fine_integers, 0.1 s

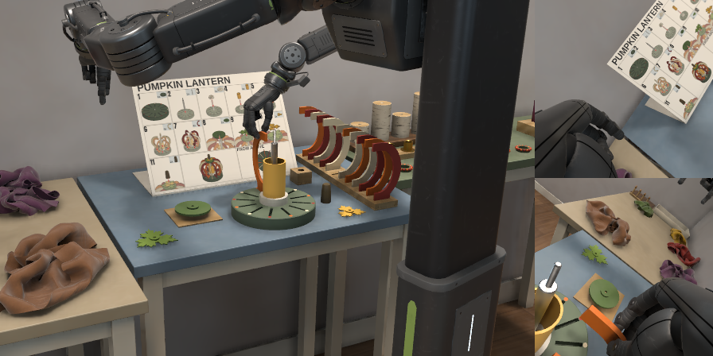R 485 -28 977, -8 3 -100, 27 96 0, 2, tips 13 33 104, 19 47 105, 5 47 105, -9 35 47, -18 35 43. L 574 334 1111, 0 0 -100, -82 57 0, 45, tips 13 0 104, 13 -79 105, 6 -37 62, -8 -34 55, -18 -32 50. Base. Camera -771 1034 1472, 71 -61 -35, -65 -76 1
48523,-2754,97718,-4204,-30246,-261,163,1297,3291,10429,1927,4723,10511,496,4705,10471,-883,3511,4711,-1831,3497,4297,57386,33426,111054,14519,-27855,54,4537,1298,40,10443,1256,-7859,10547,561,-3657,6249,-798,-3370,5533,-1769,-3238,4960,0,0,0

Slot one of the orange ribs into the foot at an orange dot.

47959,-2746,97195,-4209,-30250,-265,0,1395,4444,9987,1898,4183,10303,456,4191,10220,-854,3486,4731,-1795,3498,4286,57376,33429,111060,14521,-27859,49,4567,1295,29,10445,1262,-7854,10545,562,-3658,6260,-803,-3365,5541,-1726,-3246,4885,1,2,0
